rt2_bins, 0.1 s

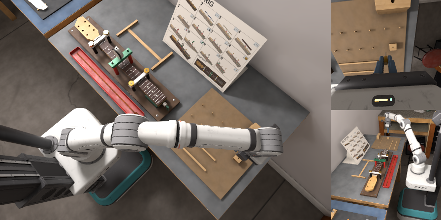R 501 -490 120, 0 0 -100, 0 -100 0, 11. Camera 251 -362 891, 20 23 -95, 72 -70 -2

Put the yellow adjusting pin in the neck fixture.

0 125 151 130 128 128 128 255
